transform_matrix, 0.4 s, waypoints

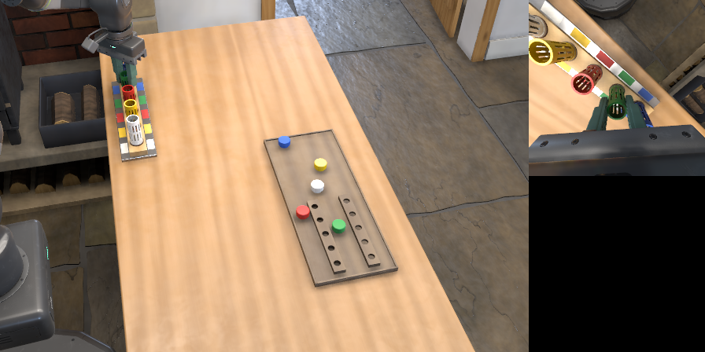R 410 432 77, 0 0 -100, -69 73 0, 26. Base. Camera 359 -895 1040, 20 68 -71, 96 -28 0
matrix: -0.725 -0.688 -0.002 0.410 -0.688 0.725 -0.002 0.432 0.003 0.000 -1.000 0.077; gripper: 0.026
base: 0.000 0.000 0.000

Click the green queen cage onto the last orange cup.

matrix: -0.725 -0.688 0.000 0.409 -0.688 0.725 -0.001 0.432 0.001 -0.001 -1.000 0.063; gripper: 0.001
